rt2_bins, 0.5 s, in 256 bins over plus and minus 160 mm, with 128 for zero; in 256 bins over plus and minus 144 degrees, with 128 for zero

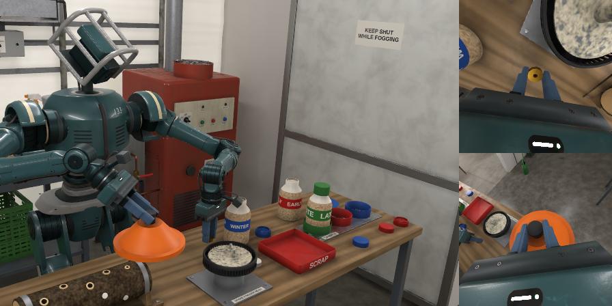R 628 -126 309, 60 54 -60, 67 -74 1, 28. L 462 195 92, 1 -1 -100, 32 -95 1, 29. Base. Camera 1520 -683 797, -71 63 -30, 65 76 6

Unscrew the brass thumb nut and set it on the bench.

0 128 128 128 128 128 128 255 95 134 95 128 128 114 255 128 128 128
